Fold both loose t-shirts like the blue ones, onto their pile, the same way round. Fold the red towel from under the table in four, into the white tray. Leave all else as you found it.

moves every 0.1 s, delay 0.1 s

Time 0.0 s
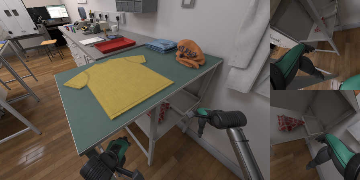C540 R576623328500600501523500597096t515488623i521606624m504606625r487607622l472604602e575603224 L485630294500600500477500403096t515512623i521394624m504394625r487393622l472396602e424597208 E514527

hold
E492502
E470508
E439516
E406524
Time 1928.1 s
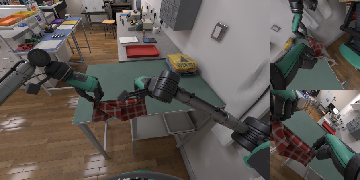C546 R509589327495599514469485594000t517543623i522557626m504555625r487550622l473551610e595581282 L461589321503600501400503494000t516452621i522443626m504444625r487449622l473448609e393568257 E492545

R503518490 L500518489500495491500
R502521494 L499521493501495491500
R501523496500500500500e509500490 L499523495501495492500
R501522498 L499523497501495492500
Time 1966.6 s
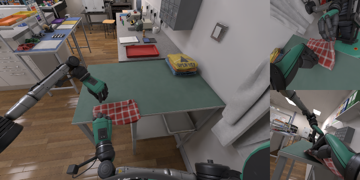C546 R458615315459557571501422563000t513540625i523548625m502551626r487547622l472549609e563603257 L456615343505600499408505538000t513458624i522449625m504450625r488449622l473447609e412568277 E492545

R500502500501500499500 L498500499500502501500
R499504500502499499500 L495501499500503501500t501500499i500499500m500498500r500496500l499497500
R498504500502498499500 L494501499501504501500t501509500i500490501m500493500r500493500l498491501
R498504500502498498500 L494501499501504502500t501517501i501485501m499481503r500488500l499486500
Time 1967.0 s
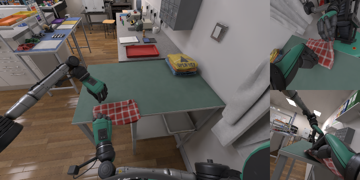C546 R458616315459556572500421562000t513540625i523548625m502551626r487547622l472549609e563603258 L455615343504600499409504541000t514458624i522448625m504449625r488447622l472446609e412568278 E492545

R499505500502499498500 L494501499500504502500t501516500i499485500m500486500r500486500l501486500
R499505500502499498500 L494501499500504501500t500501500i499500500m501500500r500498500l502500499
R499504500502498499500 L494501499501503501500t500499500i499500500m501501499r500498500l501499500
R499504500502498499500 L493502499501502501500t500504500i500496499m500495499r500494500l500495500
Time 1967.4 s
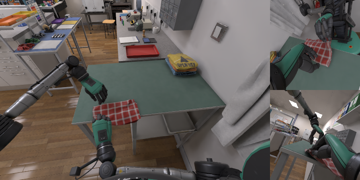C546 R457618315459555573496419559000t513540625i523548625m502551626r487547622l472549609e563603258 L452615343502600499411502546019t515470624i521436626m504437626r488437622l472435609e412567278 E492545

R499505499502499498500 L494503499500502501500t500512500i500487499m500488499r500487500l500489500
R498505499502499498500 L494503499500502501500t500517500i500483500m500484500r500484500l500485500
R499504500502498498500 L494502500500502501500m500487500l500488500
R499504500502498498500 L493502500500502501500r500493500
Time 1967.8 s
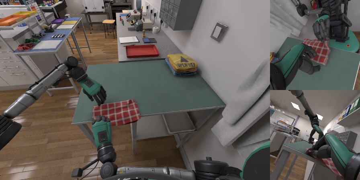C546 R457620315458554573493418556000t513540625i523548625m502551626r487547622l472549609e563603259 L449617342501600500413500549045t515483625i521422626m504423625r488423622l472421610e412567278 E492545

hold
hold
hold
hold
L500502500
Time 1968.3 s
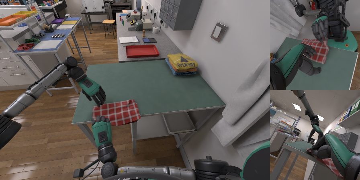C546 R457621315458553574491417555000t513540625i523548625m502551626r487547622l472549609e564603260 L448617342500600500413500550054t515488625i521419626m504418625r488418622l472417610e412566278 E492545

L500504500
hold
hold
R500500500
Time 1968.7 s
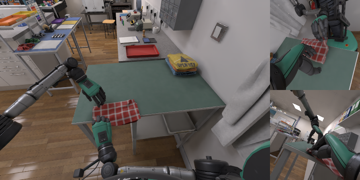C546 R457621315458553573491417555000t513540625i523548625m502551626r487547622l472549609e564603260 L448618342500600500413500550054t515488625i521419626m504418625r488418622l472417610e412567278 E492545

hold
L500501499
L499504498
L498507498
L498508497
L499509497
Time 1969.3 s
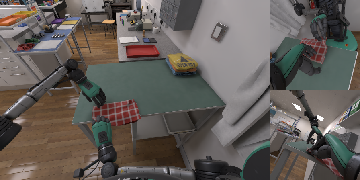C546 R457621315458553573491417555000t513540625i523548625m502551626r487547622l472549609e564603260 L448620342500600500413500550054t515488625i521419626m504418625r488418622l472417610e412567278 E492545

L499512498
L500514499
L500510500
hold
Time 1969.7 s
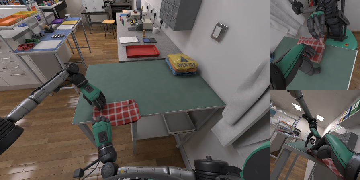C546 R457621315458553574491417555000t513540625i523548625m502551626r487547622l472549609e564603260 L447625341500600500413500550054t515488625i521419626m504418625r488418622l472417610e412569277 E492545

L500503500
hold
R500500501 Lt500497500i500503500m500502501r500503500l500501500
L501503499501500500500t501496500i500502500m500500501r500506500l500505500
L502503499t501491499i499505500m500502500
L503503499t500497500m500504500r500503500l500502500
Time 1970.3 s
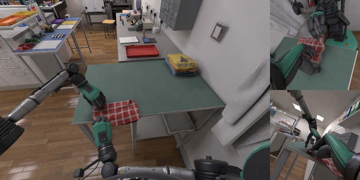C546 R457621315458553574491417555000t513540625i523548625m502551626r487547622l472549609e563603260 L447625341501600500414501550051t515486625i521420625m504420625r488421622l472419610e412569277 E492545

L503503499500500501500t500495500m500502500r500503500l500504500
L503503499t501487498i499508499m500504500r500504500l500505500
L503503499t500497500i500504500m500504500r500505500l500503500
L503503499t500499500i500505500m500504500l500503500
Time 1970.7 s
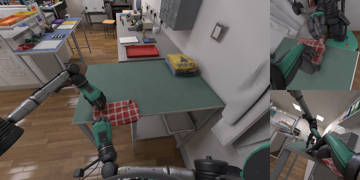C546 R457621315458553574491417555000t513540625i523548625m502551626r487547622l472549609e564603260 L449625340501600500414501551038t515478624i521425625m504424625r488426622l472424610e412570277 E492545

L502503499t499501501m500504501r500504500l500504500
L502503499i500504500m500504500
L502503499t500497500i500504500m500504500r500505500l500504500
L502503499t500496500m500504500l500504500
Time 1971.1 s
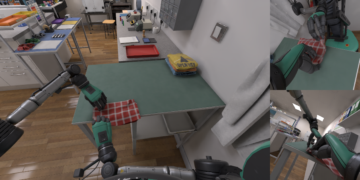C546 R457621315458553574491417555000t513540625i523548625m502551626r487547622l472549609e563603260 L450625340501600500414501551031t515476624i521430625m504430625r488431622l472428610e412570276 E492545

L502503499t500495500i500504501m500504501r500505500l500505500
L503503499t500495500m500504501
L503503499t500495500i500504500m500504500r500505500l500505500
L502503499t500495500i500505500m500505500e497499500
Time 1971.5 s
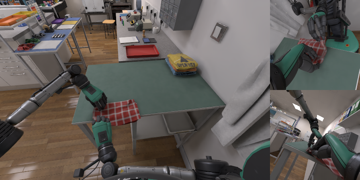C546 R457621315458553574491417555000t513540625i523548625m502551626r487547622l472549609e563603260 L451625339501600500414500550022t515472625i521435625m504435625r488436622l472434610e412570276 E492545

L502503499t500495500i500505500m500505500r500505500l500506500e497499499
L502503499t500495500m500504500
L502503499t500494498i499502499m500501499r500504500l500505499
L502503499t501483494i499508497m500504498r500504500l500504499
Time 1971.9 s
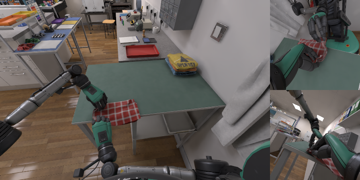C546 R457621315458553574491417555000t513540625i523548625m502551626r487547622l472549609e563603260 L452625338501600500414500550011t515467625i522441625m504441625r488442622l472440610e411570275 E492545

L502503499t502475490i499512496m500506498r500504500
Lt503477490i499513496m500506498
L501502500
Lt503479490i499513495m500505498l500501500
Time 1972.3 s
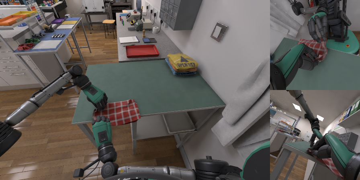C546 R457621315458553574491417555000t513540625i523548625m502551626r487547622l472549609e564603260 L453625338500600500414500550000t515459622i521444625m504444624r488446622l472445609e411570275 E492545

Lt503478490r500501500l500502500
Li499513495m500505498
Lr500501500
Li499514495m500506498r500501500
Lt503477490
hold
Li499514494r500501500l500501500
Lt503476489i499515494m501506497
L501502501
L501496501500499499500
L501490502499498498500m500507497r500501500l500501500
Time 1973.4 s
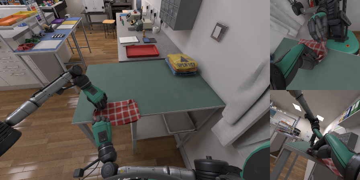C546 R457621315458553574491417555000t513540625i523548625m502551626r487547622l472549609e564603260 L453625338500600500414500550000t515458623i521443625m504445624r488449622l472447609e411570275 E492545

R502495500498502502500 L502487504499496498500
R503491500495504505500 L503486505499495498500
R503489500494505505500 L504486504499494498500
R503490500494504504500 L504487504499495498500
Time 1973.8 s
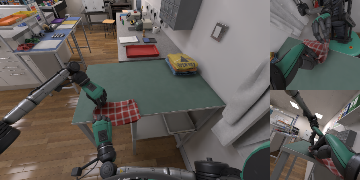C546 R458618315459555572498420560000t513540625i523548625m502551626r487547622l472549609e563603258 L454619340504600499410504544000t515458623i520443625m504445624r488449622l472447609e411569275 E492545

R502494501496503503500 L502492502499497499500
hold
hold
hold
R505495500496503503500 L505496501501497500500
